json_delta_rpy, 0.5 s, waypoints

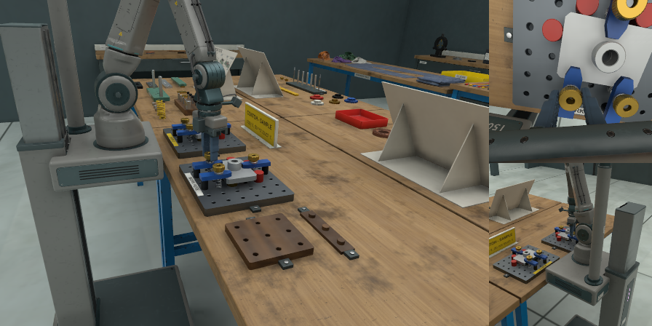R 296 -194 88, 1 0 -100, 31 -95 0, 31. Base. Camera 59 -1112 460, 32 86 -39, 94 -34 3

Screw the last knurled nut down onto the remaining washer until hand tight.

{"arm": {"position": {"x": -0.6, "y": 0.5, "z": -1.2}, "rotation": {"roll": 0.5, "pitch": 0.6, "yaw": -64.3}, "grip": 0.00}, "base": {"forward": 0.0, "left": 0.0, "turn_left": -0.1}}
